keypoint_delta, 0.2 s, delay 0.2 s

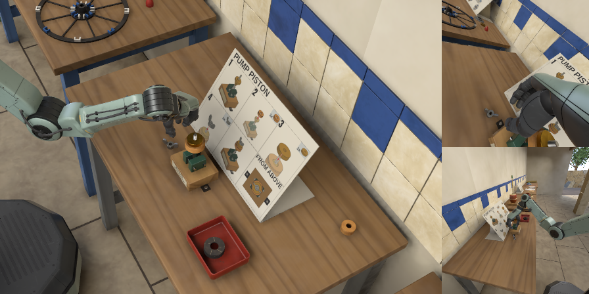R -58 1342 1137, 0 100 0, 47 0 88, 34, tips 20 29 148, 31 81 150, 8 83 150, -13 48 79. Base. Camera 1469, 4 78 62, 100 -5 0

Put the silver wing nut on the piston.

R486557518502501505498501497t500501501i500500500m500500501r500500500 B500500500
